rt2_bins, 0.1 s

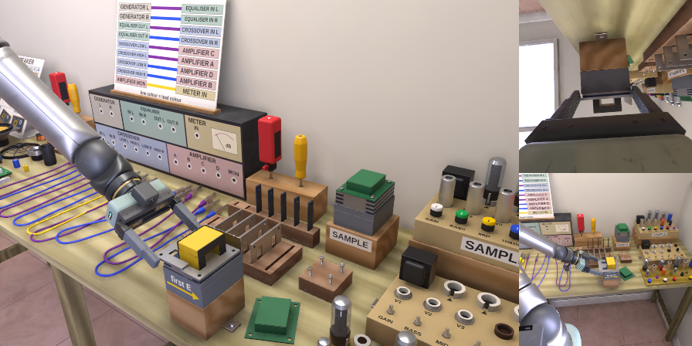R 437 -217 119, 0 -87 -49, 100 0 0, 95. Camera 22 -727 539, 72 56 -41, 61 -79 -3

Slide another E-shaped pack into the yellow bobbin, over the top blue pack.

0 128 128 128 128 128 128 58
